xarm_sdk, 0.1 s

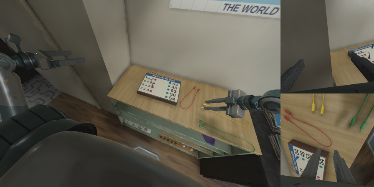R 557 -236 959, 27 44 -86, -95 -1 -31, 34. L 417 561 1174, 91 -22 -36, -22 -97 4, 128. Base. Camera 121 30 1471, 55 24 -80, 40 -92 0
right.set_servo_cartesian([556.6, -236.5, 959.0, -160.3, 24.7, -80.8])
right.set_gripper_position(226)
left.set_servo_cartesian([417.0, 561.0, 1174.1, 174.0, -68.9, -7.3])
left.set_gripper_position(850)
base.move(0.0, 0.0, 0.0)

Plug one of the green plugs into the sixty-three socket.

right.set_servo_cartesian([529.8, -285.2, 919.9, -172.3, 33.7, -88.7])
left.set_servo_cartesian([417.3, 561.0, 1173.9, 173.7, -68.8, -7.0])
base.move(0.1, 0.1, 0.0)
